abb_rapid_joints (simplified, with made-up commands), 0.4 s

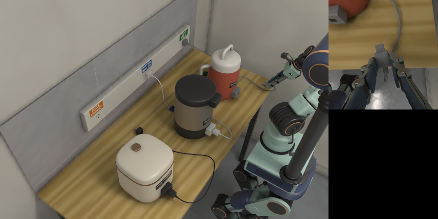R joints 129 46 57 113 -10 39 -85, 212 -417 83, 50 10 -86, 20 -98 1, 26. Torso joints 316. Base. Camera -57 1006 1273, 39 -57 -73, -82 -57 1
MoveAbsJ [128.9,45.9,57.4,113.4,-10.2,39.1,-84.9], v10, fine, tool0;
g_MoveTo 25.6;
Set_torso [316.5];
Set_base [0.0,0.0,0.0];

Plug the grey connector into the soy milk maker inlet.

MoveAbsJ [138.4,36.0,63.8,133.0,-3.3,24.5,-79.9], v200, fine, tool0;
g_MoveTo 0.0;
Set_base [0.0,0.2,0.0];
